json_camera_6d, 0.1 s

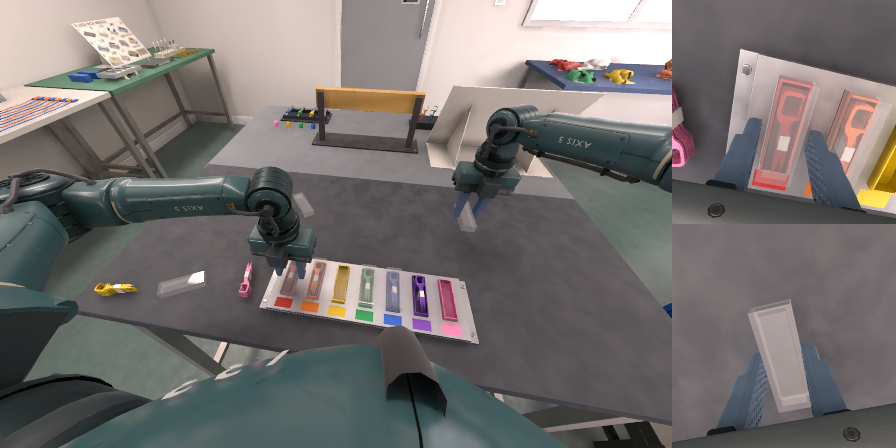R 311 -29 573, 0 70 71, 99 11 -11, 30. L -95 98 506, 0 69 73, 99 12 -12, 38. Base. Head 13 46. Camera 470, 0 -70 -72
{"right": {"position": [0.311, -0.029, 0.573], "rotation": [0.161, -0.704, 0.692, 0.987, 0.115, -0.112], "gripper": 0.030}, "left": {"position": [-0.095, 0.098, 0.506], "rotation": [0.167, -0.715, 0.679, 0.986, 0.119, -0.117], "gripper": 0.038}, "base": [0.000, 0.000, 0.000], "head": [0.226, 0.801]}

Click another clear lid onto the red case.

{"right": {"position": [0.311, -0.029, 0.573], "rotation": [0.161, -0.703, 0.692, 0.987, 0.115, -0.112], "gripper": 0.021}, "left": {"position": [-0.106, 0.085, 0.490], "rotation": [0.145, -0.718, 0.680, 0.989, 0.103, -0.102], "gripper": 0.044}, "base": [0.000, 0.000, 0.000], "head": [0.227, 0.801]}
